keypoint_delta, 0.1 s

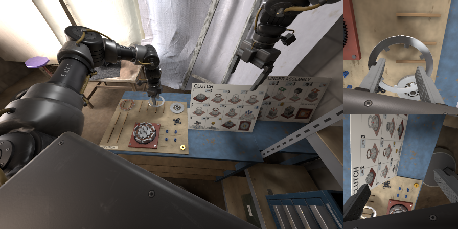R 280 269 392, 0 100 0, 36 0 -93, 110. L -102 536 540, 0 100 1, 27 -1 96, 52. Base. Head 24 52. Camera 671, 0 79 62, 100 0 0

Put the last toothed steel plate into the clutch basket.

R500500500499500500499500500 L482493446496501504504500493 B500500500
